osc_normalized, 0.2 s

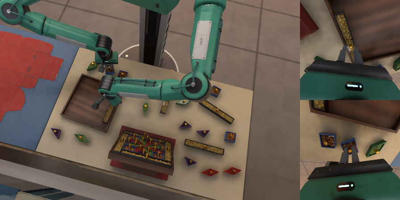R 333 -109 55, 0 0 -100, 39 -92 0, 11. L 515 -7 66, 2 -1 -100, -48 -87 0, 24. Base. Camera 806 247 1139, -33 -7 -94, -35 93 5

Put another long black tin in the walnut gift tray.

[0.100, -0.028, 0.190, 0.002, 0.000, -0.061, 1.00, -0.107, 0.166, 0.088, 0.000, 0.000, 0.000, 0.56, 0.000, 0.000, 0.000]
